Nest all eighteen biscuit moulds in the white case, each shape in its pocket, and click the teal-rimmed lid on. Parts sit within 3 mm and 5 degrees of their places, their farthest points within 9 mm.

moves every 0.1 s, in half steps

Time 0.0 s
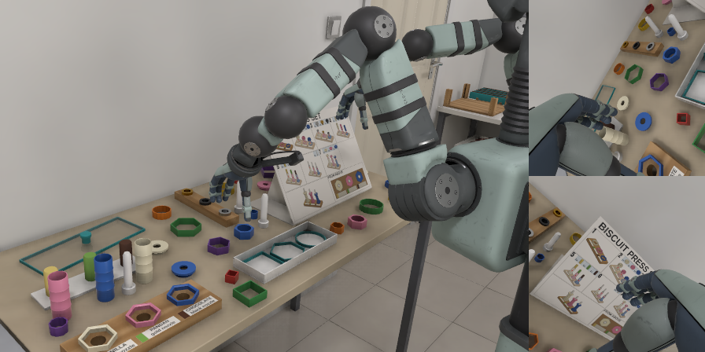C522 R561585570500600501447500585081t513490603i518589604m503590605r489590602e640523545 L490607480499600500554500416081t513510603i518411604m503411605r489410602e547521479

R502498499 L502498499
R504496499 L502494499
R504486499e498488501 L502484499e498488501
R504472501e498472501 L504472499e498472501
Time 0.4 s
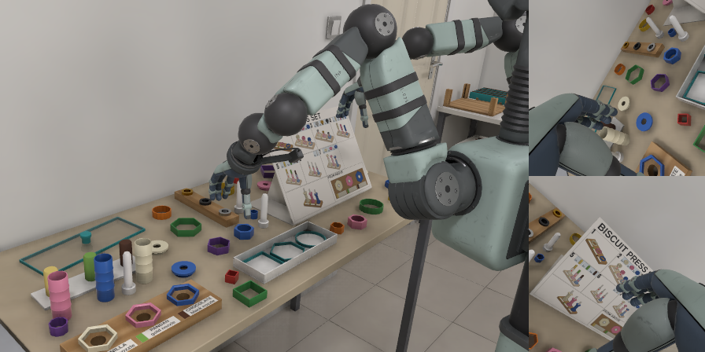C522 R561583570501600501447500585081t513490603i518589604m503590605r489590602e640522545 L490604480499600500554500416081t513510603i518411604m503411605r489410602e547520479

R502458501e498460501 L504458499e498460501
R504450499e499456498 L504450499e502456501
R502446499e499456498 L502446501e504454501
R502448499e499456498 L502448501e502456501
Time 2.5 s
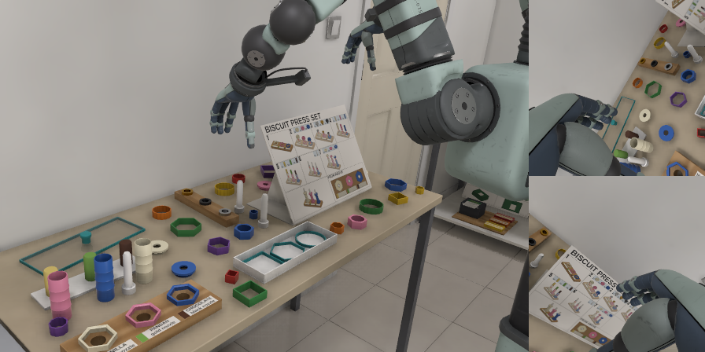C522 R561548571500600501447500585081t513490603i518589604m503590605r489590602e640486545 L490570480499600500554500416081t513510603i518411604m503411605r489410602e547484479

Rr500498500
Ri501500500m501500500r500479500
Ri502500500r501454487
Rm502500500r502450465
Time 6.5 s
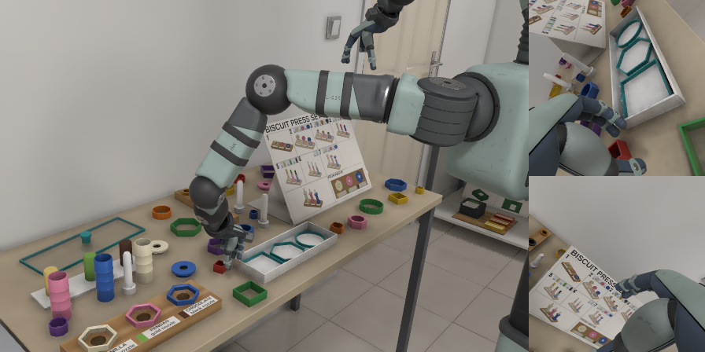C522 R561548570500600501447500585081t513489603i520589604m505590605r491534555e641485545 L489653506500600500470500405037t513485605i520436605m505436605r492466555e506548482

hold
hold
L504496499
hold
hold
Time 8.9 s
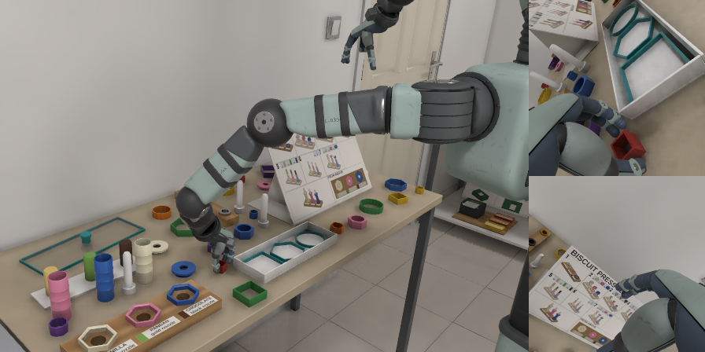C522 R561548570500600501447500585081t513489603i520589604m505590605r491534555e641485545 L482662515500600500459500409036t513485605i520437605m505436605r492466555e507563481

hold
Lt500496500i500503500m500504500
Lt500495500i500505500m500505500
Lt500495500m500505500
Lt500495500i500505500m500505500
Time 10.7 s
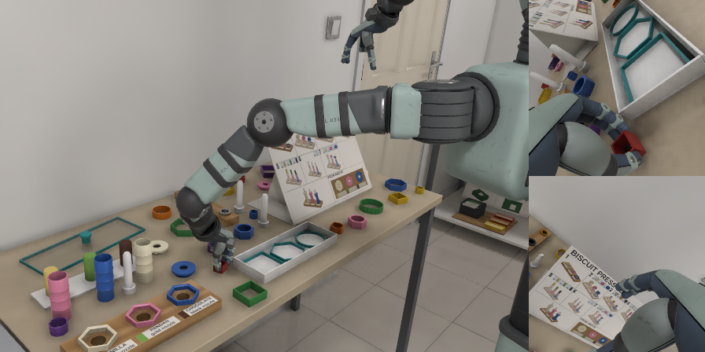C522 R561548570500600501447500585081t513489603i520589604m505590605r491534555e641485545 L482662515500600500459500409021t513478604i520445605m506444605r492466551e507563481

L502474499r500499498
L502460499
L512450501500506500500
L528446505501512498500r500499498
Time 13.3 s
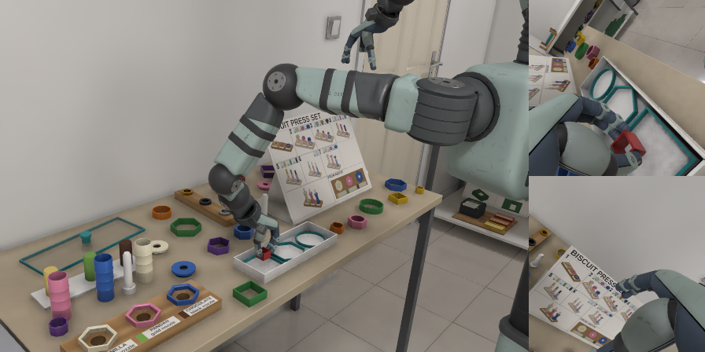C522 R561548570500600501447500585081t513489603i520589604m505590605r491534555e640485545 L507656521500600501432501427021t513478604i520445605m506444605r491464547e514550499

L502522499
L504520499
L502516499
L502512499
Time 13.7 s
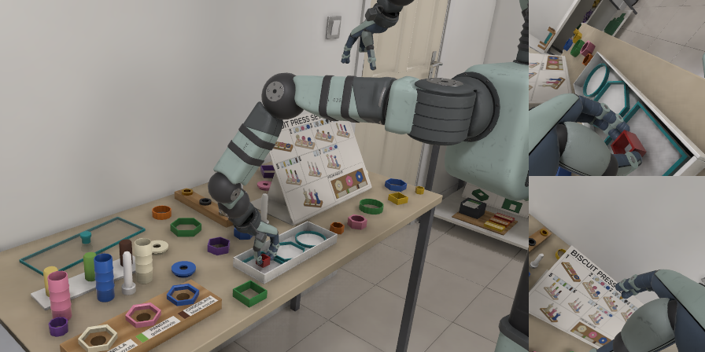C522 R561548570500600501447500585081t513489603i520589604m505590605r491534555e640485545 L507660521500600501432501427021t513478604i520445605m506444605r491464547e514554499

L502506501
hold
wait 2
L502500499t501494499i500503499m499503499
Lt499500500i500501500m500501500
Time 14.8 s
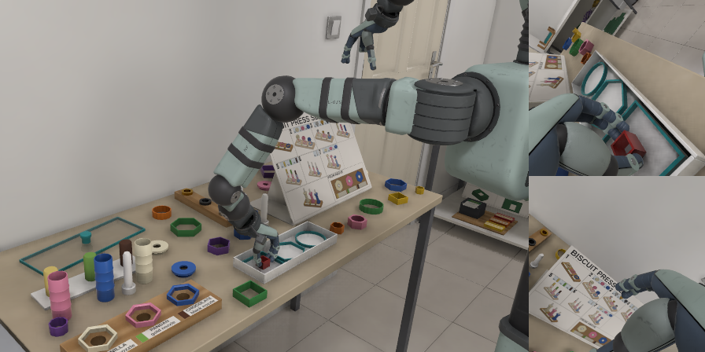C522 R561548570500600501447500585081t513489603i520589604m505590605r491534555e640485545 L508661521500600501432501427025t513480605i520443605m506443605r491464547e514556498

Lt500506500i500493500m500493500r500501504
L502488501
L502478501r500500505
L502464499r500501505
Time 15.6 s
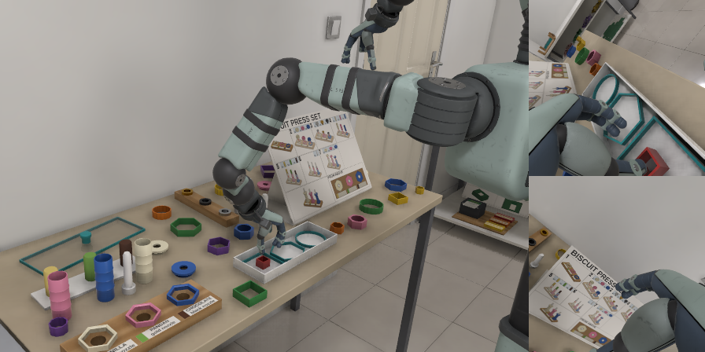C522 R561548570501600501447500585081t513489603i520589604m505590605r491534555e641485545 L511652524500600501429501430038t513486605i520436605m506436605r492466555e516547503

L568478554498526499500
L574476557499530502500
L572474557499530502500
L567476551500528500500
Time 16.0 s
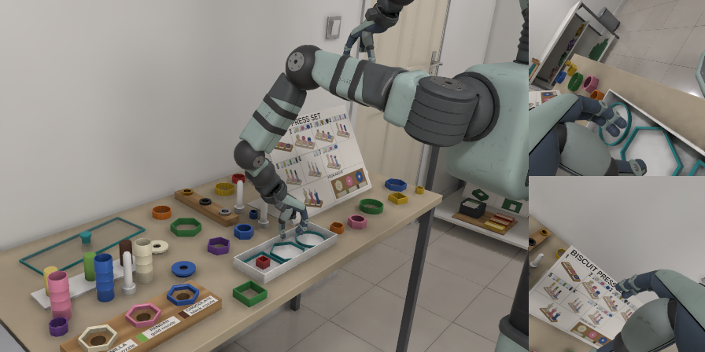C522 R561548571501600501447500585081t513489603i520589604m505590605r491534555e640485545 L526648536500600500416500445038t513486605i520436605m506436605r492466556e526542514

L558478545500522500500
L546484535500514500500
L532488525500508500500
L519494513500504500500
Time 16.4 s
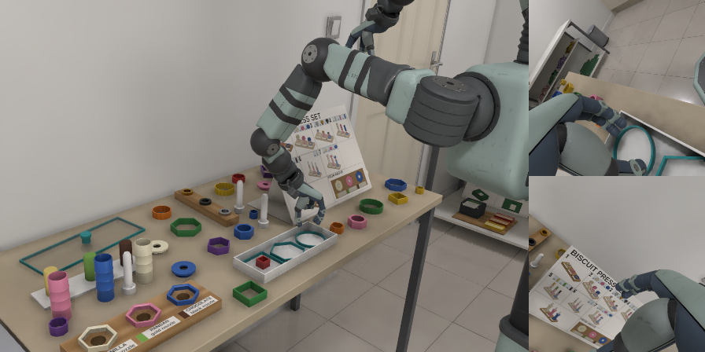C522 R561548571500600501447500585081t513489603i520589604m505590605r491534555e640485545 L535645544500600500410500455038t513486605i520436605m506436605r492466556e534539520

L507496504500502500500
L502498499
hold
hold
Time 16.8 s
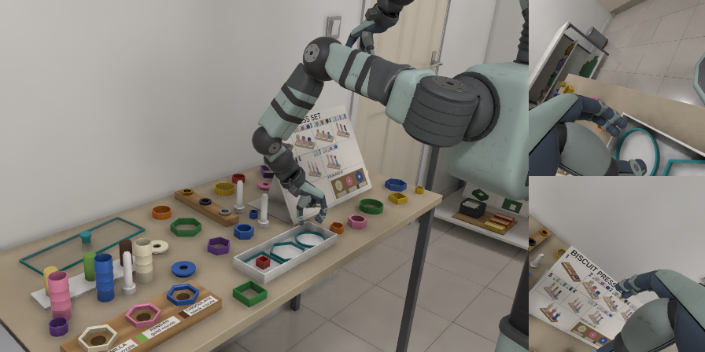C522 R561548570500600501447500585081t513489603i520589604m505590605r491534555e640485545 L536644545500600500410500456038t513486605i520436605m506436605r492466556e534539520

hold
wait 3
B502502500
B509507500
L501500498 B519516501
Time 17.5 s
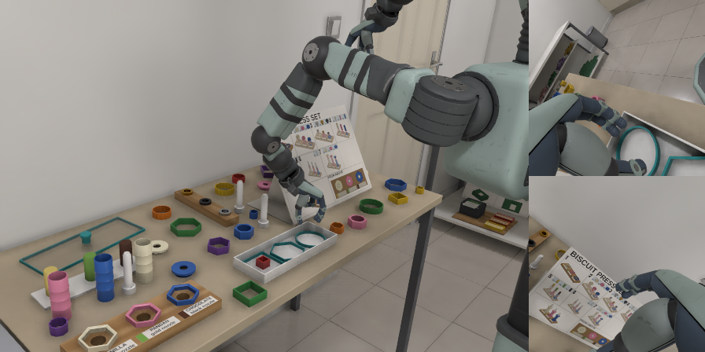C522 R560547571500600501447499585081t513489603i520589604m505590605r491534555e639485546 L534644545499600500410500456038t513486605i520436605m506436605r492466556e532539521

B529524501
B537531501
B544536501
B548540502
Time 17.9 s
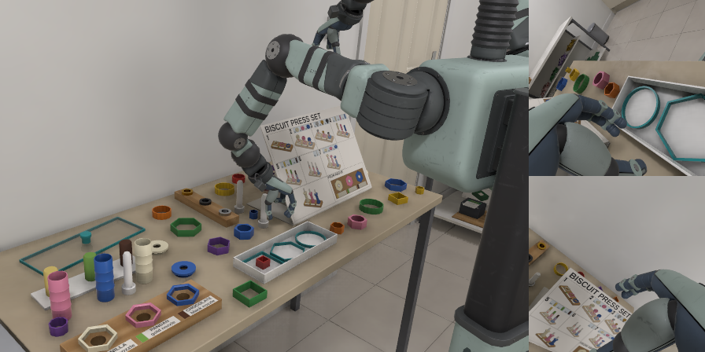C522 R538548578501600500447500585081t513489603i520589604m505590605r491534555e620486552 L513645552500600500410500456038t513486605i520436605m506436605r492466556e514539526

B551542502
B551542501
B549540501
B544537501
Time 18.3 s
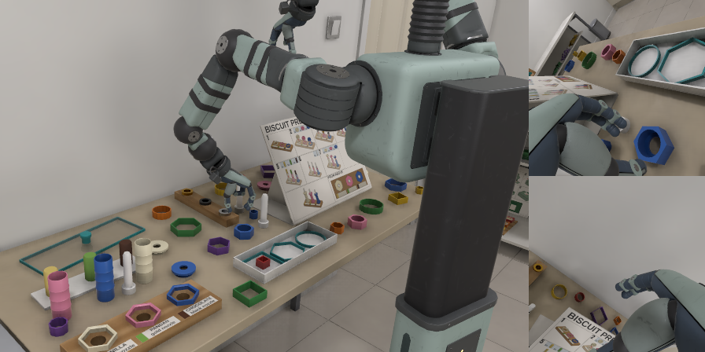C522 R511548586501600501446500584081t513489603i520589604m505590605r491534555e594485560 L486645560500600500410500455038t513486605i520436605m506436605r492466556e488539534

B538532502
B531526501
B522518501
B511510500
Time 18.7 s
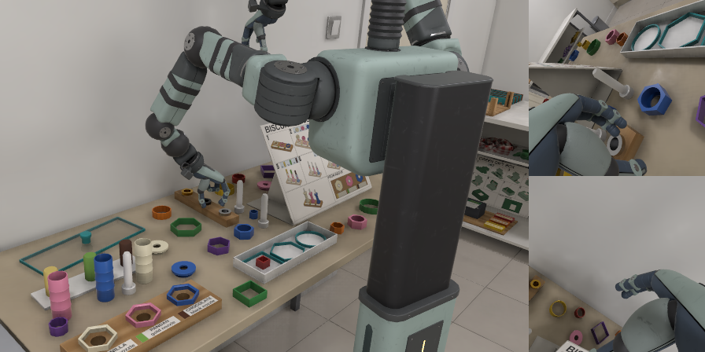C522 R496548590501600501446500584081t513489603i520589604m505590605r491534555e577485565 L471645564500600500411500455038t513486605i520436605m506436605r492466556e471538539

hold
hold
hold
hold
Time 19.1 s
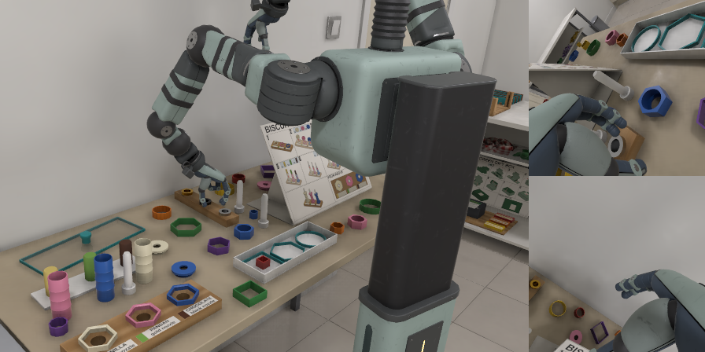C522 R498547590500600501446499584081t513489603i520589604m505590605r491534555e576485565 L472644563499600500411500455038t513486605i520436605m506436605r492466556e470538540

hold
hold
hold
hold
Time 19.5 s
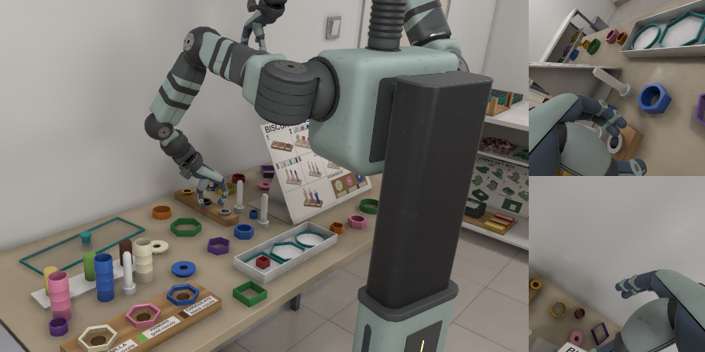C522 R496548590501600501446500584081t513489603i520589604m505590605r491534555e576485565 L471645564500600500411500455038t513486605i520436605m506436605r492466556e470539539

hold
hold
R525516509500506500500t500502501i500496501m500498500 L519486513502504501500
R547534519500514500500t500505501i500492501m500495500 L538476529506510502500
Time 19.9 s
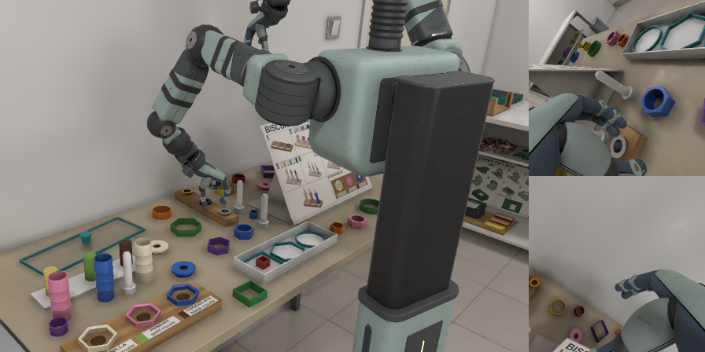C522 R498549590501600501447500585081t513490603i520588605m505589605r491534555e577485566 L472644565500600501410500456038t513486605i520436605m506436605r492466556e471538540

R573548530499524502500t500508501i500490501m500492500 L563482550509520505500
R590558537499530502500t500510501i500489500m500490500 L580496563513526506500
R593564538498528499500t500510500i500490500m500489500 L589508570515530506500
R591564537498522499500t500511500i500489500m500489500 L586518567517530505500
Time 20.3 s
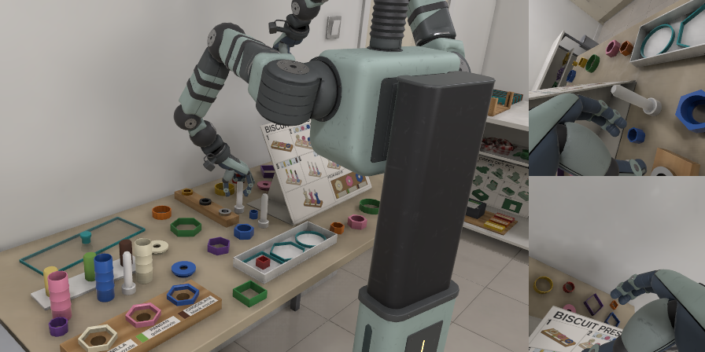C522 R517562599500600500466500594060t513502605i520573605m505576605r491534555e584486573 L489643579497599511403500475038t513486605i520436605m506436605r492466556e481537546

R584560533500512500500t500511500i500490500m500489500 L577532560515528504500
R577554529t500511500i500496500m500489500 L563542550514524502500e518548511
R562542523t500504500i500496500m500495500 L541544532510518501500e501550504
R544530514t500503500m500496500 L519538513506510500500
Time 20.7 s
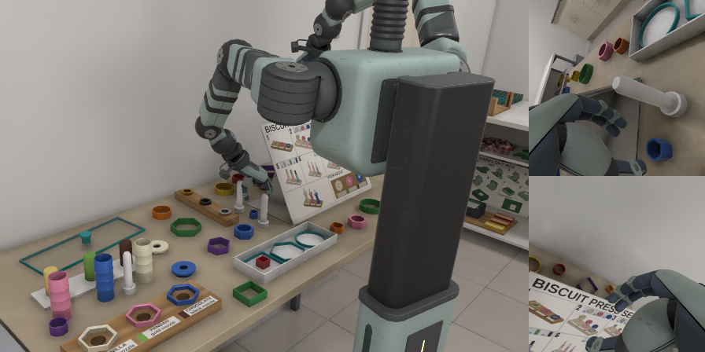C522 R531573605500600500469500595041t513512605i520565606m505566605r491534555e594489581 L501651589498598520400500491038t513486605i520436605m506436605r492466556e486546549

R521514506t500502500i500497500 L508522502504504501500
Rt501514498i500492499m500492498r500500499 L501510498
Rt500502500i501500500m500499500r500499500
R499498496i500502500r500500501
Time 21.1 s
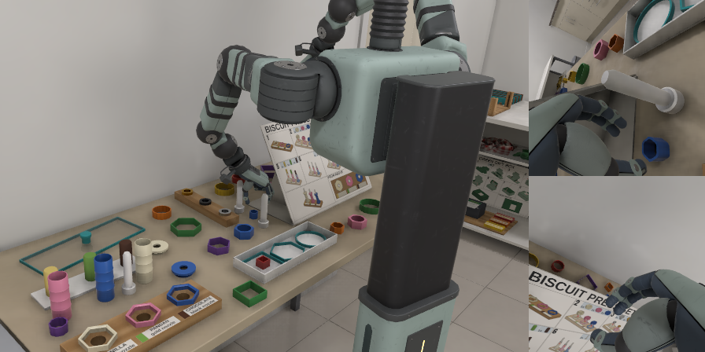C522 R533574605500600500469500595030t513519604i520561605m505562605r491534555e596490583 L501654590498598521400500492038t513486605i520436605m506436605r492466556e487550549

Rr500500501
hold
R501498496m500501500
L499496498
hold
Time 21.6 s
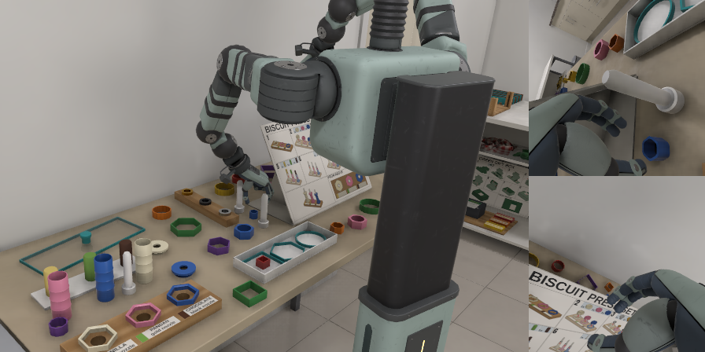C522 R533574605500600500469500595037t513515605i520564605m505564605r491534556e596490583 L501653590498598521400500491038t513486605i520436605m506436605r492466556e487549549

hold
L501500496
R501498498
L499508496t500499500
L493524494
L491534494501502498500
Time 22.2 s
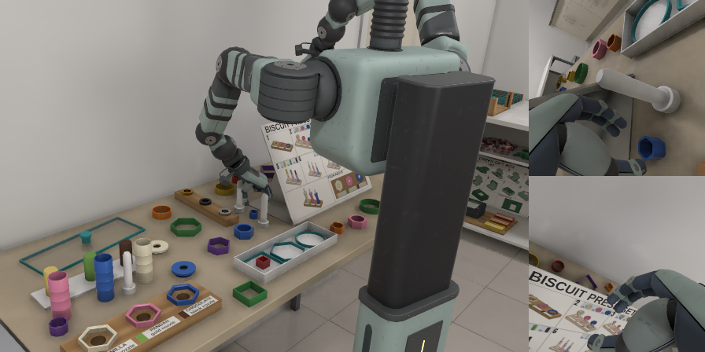C522 R533574605500600500469500595037t513515605i520564605m505564605r491534556e596490582 L500656589498598521400500492037t513486605i520436605m506436605r492466556e486552549

L495534495
L499528498500500500500
L502520499
L502512499
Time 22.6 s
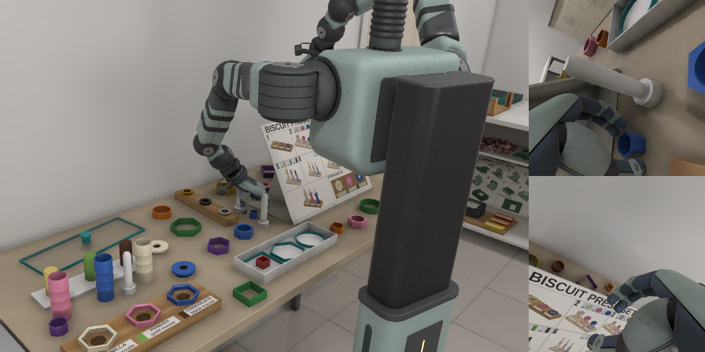C522 R533574605500600500469500595037t513515605i520564605m505564605r491534556e596490582 L499662589499598521400500492037t513485605i520436605m506436605r492466556e484558548

hold
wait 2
Lt500496500i500503500m500504500
Lt500495500i500505500m500505500
Lt500495500m500505500
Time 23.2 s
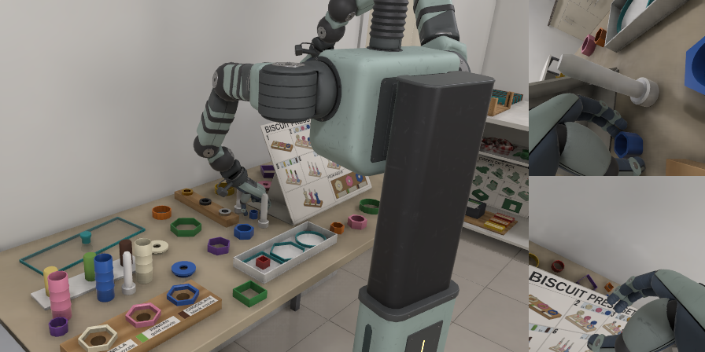C522 R533574605500600500469500595037t513515605i520564605m505564605r491534556e596490582 L500663589499598521400500492032t513483605i520438605m506439605r492466556e484559548

Lt500495500i500505500m500505500
Lt500496500i500505500m500505500
Lt500495500i500505500m500505500
Lt500495500i500505500m500505500
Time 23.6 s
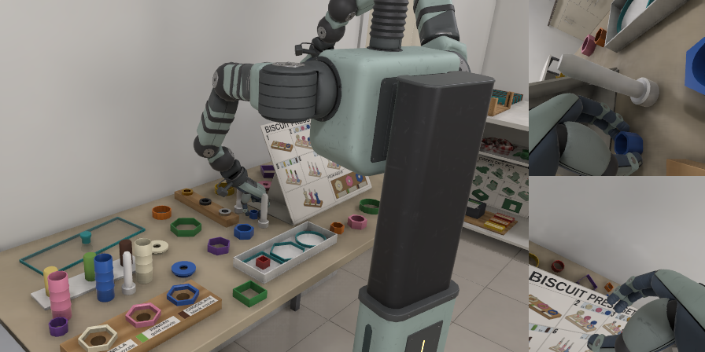C522 R533574605500600500469500595037t513515605i520564605m505564605r491534556e596490582 L500663589499598521400500492022t513478605i520444605m506444606r492466556e484559548

Lt500500499i500505500m499500500
Lt500496499i500501500m499502499
Lt501491498i499502499m500504498r500500498
Lt501488497i499503498m500505498
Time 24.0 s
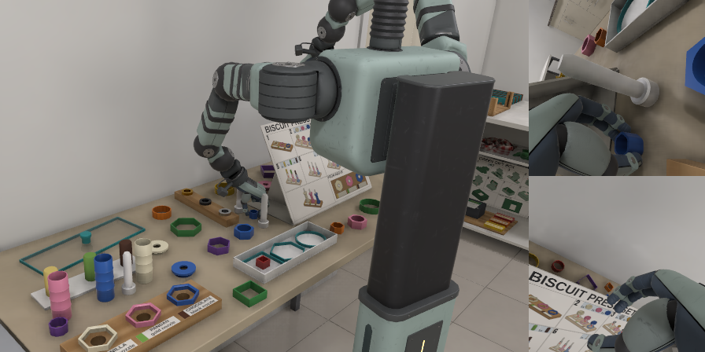C522 R533574605500600500469500595037t513515605i520564605m505564605r491534556e596490582 L500663589499598521400500492020t513478605i520445606m505445605r492466555e484559548

Lt501491498i499503499m500504499r500500497
Li500504499m500505499
Lm500505498r500500498
Lt500491498i500505499r500500498
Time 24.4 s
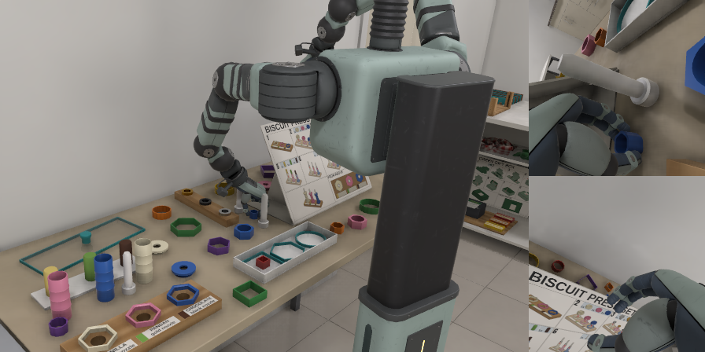C522 R533574605500600500469500595037t513515605i520564605m505564605r491534556e596490582 L500663589499598521400500492019t513477604i520445605m505445606r492466552e484559548

Lr500500498
Lr500500498
L501494498t500490498r500500498
L501486498r500499498
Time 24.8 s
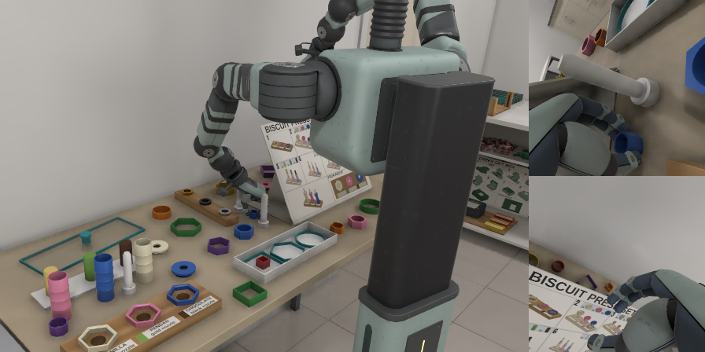C522 R533574605500600500469500595037t513515605i520564605m505564605r491534556e596490582 L500663589499598521400500492019t513477605i520446605m505445605r492466550e484559548

L501474498m500505498r500499498
L501462496t501489497
L500448494m500506498r500499499
L496434491500502500500i499505498r500499499
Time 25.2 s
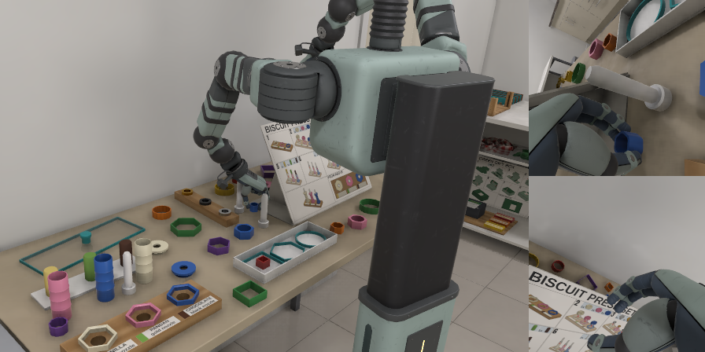C522 R533574605500600500469500595037t513515605i520564605m505564605r491534556e596490582 L499655589498598521400500492019t513477605i520446605m506445605r492465548e485551549

L485422479
L475416462500502500500r500499499
L478418444501504498500t501488497
L496424432e499418481
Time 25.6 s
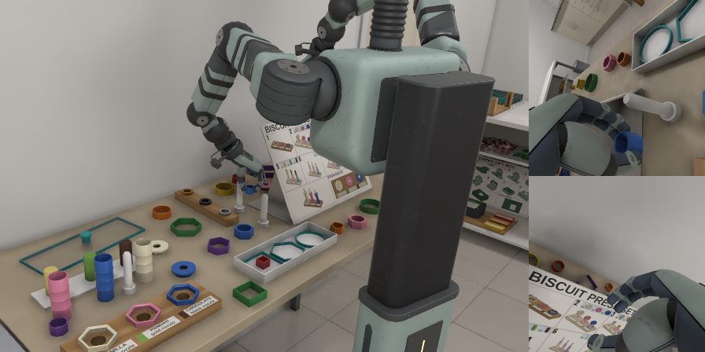C522 R533574605500600500469500595037t513515605i520564605m505564605r491534556e596490582 L495639582499598521400500494019t513477605i520446605m506445605r492464547e486534548

L527440431498504499500e507424481
L565460437498504499500e513436483
L592480444498506499500e512452485
L600490452e506466487
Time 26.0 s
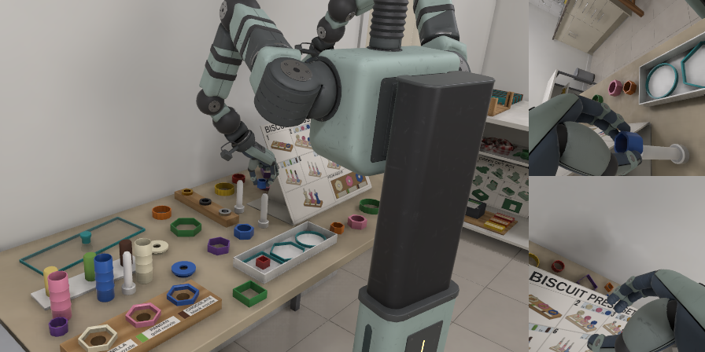C522 R533574605500600500469500595037t513515605i520564605m505564605r491534556e596490583 L507630569500598521400501497019t513477605i520446605m506445605r492464547e489520544

L601500457498504499500e502484492
L600510459498504499500e503504503
L597528462501506498500e505526514
L587548468e498554522
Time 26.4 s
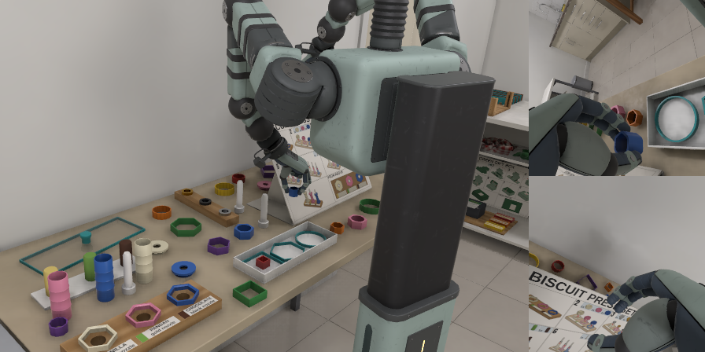C522 R533574605500600500469500595037t513515605i520564605m505564605r491534556e596490583 L528632561501598520400501500019t513477605i520446605m506445605r492464547e490520544

L569566473500504500500e487578524
L546576482e482588522
L528572489
L512558493501500498500
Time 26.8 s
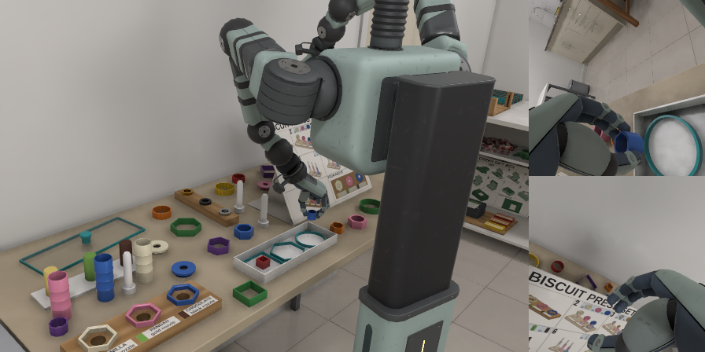C522 R533574605500600500469500595037t513515605i520564605m505564605r491534556e596489583 L539647557501598520400501501019t513477605i520446605m506445605r492464547e488536549

L503536495
L501514498
L501502498
hold
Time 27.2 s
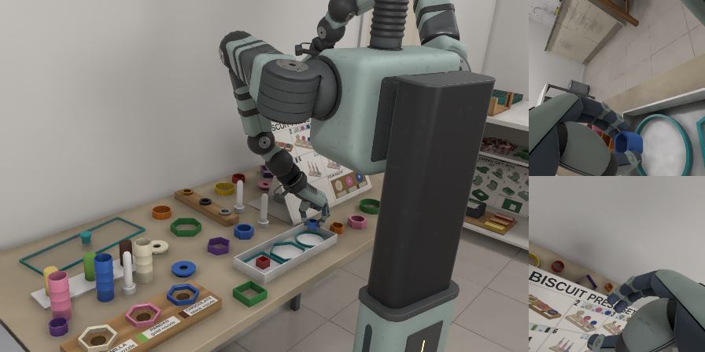C522 R533574605500600500469500595037t513515605i520564605m505564605r491534556e596489583 L539652557502598520400502502019t513477605i520446605m506445605r492464547e488542549

hold
L500506500499498502500
L498514499499496504500
L500520500499496504500
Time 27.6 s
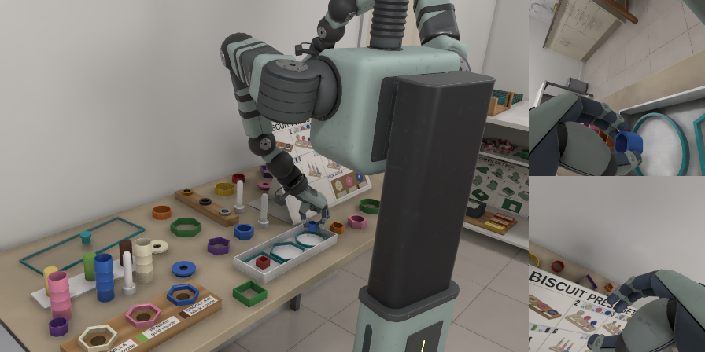C522 R533574605500600500469500595037t513515605i520564605m505564605r491534556e596490583 L539654557500598519400500500019t513477605i520446605m506445605r492464547e488543550

L501522498
L501524498
L499524498
L501522498
